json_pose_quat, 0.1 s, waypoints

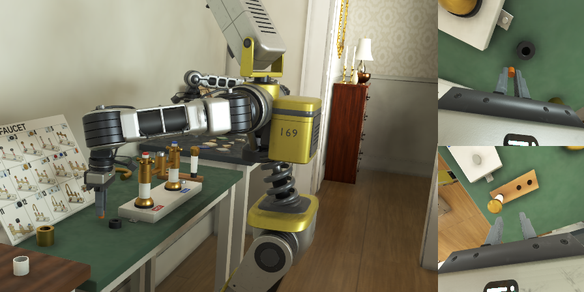R 391 -346 182, 0 0 -100, 98 -19 0, 35. L 424 198 38, 0 0 -100, -27 96 0, 14. Base. Camera -290 1269 502, 32 -92 -20, -94 -34 6
{"right": {"position": [0.391, -0.346, 0.182], "rotation": [0.001, 0.773, 0.635, -0.002], "gripper": 0.035}, "left": {"position": [0.424, 0.198, 0.038], "rotation": [0.000, 0.136, -0.991, -0.001], "gripper": 0.014}, "base": [0.000, 0.000, 0.000]}

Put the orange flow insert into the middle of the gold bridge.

{"left": {"position": [0.425, 0.198, 0.062], "rotation": [0.000, 0.127, -0.992, -0.002], "gripper": 0.000}, "base": [0.000, 0.000, 0.001]}
